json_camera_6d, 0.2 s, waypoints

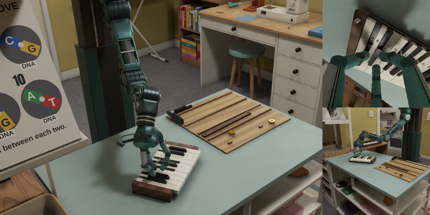R -16 203 1254, 25 91 32, 47 -41 78, 24, tips 0 -25 153, 15 9 152, -16 9 152. Base. Camera 836, -6 -88 -47
{"arm": {"position": [-0.016, 0.203, 1.254], "rotation": [-0.847, 0.046, 0.530, 0.469, -0.407, 0.784], "gripper": 0.024, "thumb": [0.000, -0.025, 0.153], "index": [0.015, 0.009, 0.152], "middle": [-0.016, 0.009, 0.152]}, "base": [0.000, 0.000, 0.000]}

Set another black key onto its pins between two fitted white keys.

{"arm": {"position": [-0.016, 0.198, 1.251], "rotation": [-0.846, 0.046, 0.531, 0.469, -0.408, 0.784], "gripper": 0.024, "thumb": [0.000, -0.023, 0.153], "index": [0.017, 0.010, 0.152], "middle": [-0.016, 0.009, 0.152]}, "base": [0.000, 0.000, 0.000]}
